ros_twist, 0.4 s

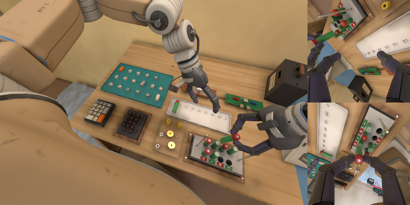R 326 -78 155, -1 26 -96, -80 -58 -15, 12, tips 0 -15 145, 0 14 146. L 389 41 142, -1 -58 -82, 39 75 -53, 76, tips 0 47 146, 0 -46 146. Base. Head 35 56. Camera 83 41 522, 46 32 -83, 57 -82 0

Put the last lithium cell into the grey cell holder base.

right_twist: {linear: {x: -0.069, y: -0.035, z: -0.103}, angular: {x: -0.53, y: -0.11, z: 0.82}}
right_gripper: {position: 0.000}
right_thumb: {thumb_x: 0.000, thumb_y: 0.000, thumb_z: 0.000}
right_index: {index_x: 0.000, index_y: 0.000, index_z: 0.000}
left_twist: {linear: {x: 0.026, y: 0.156, z: -0.108}, angular: {x: 0.87, y: -0.52, z: -1.30}}
left_gripper: {position: 0.077}
left_thumb: {thumb_x: 0.000, thumb_y: 0.000, thumb_z: 0.000}
left_index: {index_x: 0.000, index_y: 0.000, index_z: 0.000}
cmd_vel: {linear: {x: 0.000, y: 0.000}, angular: {z: 0.000}}
head: {pan: 0.00, tilt: 0.00}
